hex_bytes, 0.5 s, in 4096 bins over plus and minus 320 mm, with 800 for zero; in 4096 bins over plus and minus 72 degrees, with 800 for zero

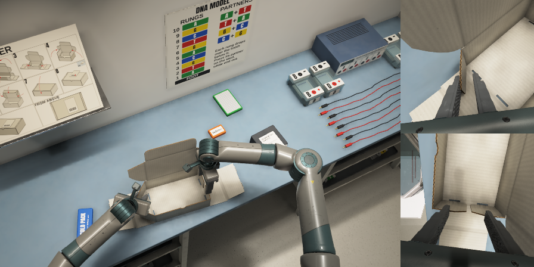R 95 1599 759, 0 100 0, -32 0 95, 73. L -156 1647 711, 16 80 57, 96 0 -27, 24. Base. Camera 1685, 4 85 52, 100 -5 0

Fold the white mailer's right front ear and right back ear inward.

8018008008008008006BB7B47536BA6EC77C9F9CFA800800800
